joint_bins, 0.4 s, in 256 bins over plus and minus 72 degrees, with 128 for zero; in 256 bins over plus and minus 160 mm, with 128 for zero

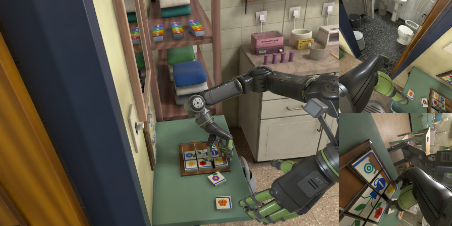R joints 63 69 -67 91 120 -101 -166, 381 -320 31, 20 56 -80, -98 10 -17, 34, tips 15 13 125, 15 80 125, 7 43 73, -10 40 63, -21 39 57. L joints 108 39 -71 135 75 -93 155, 390 38 285, 29 -69 -66, -77 -58 27, 96, tips 15 12 123, 21 -106 124, 4 -106 125, -13 -107 122, -28 -104 102. Torso joints 397. Base. Camera 574 414 738, -3 -84 -54, -99 12 -12

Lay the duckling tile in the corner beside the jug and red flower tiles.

129 125 128 124 127 126 127 88 128 128 128 128 128 128 128 128 128 128 128 128 128 128 130 128 128 128 128 128 128 128 255 128 128 128 128 128 128 128 128 128 128 128 128 128 128 128 128 128 128 128
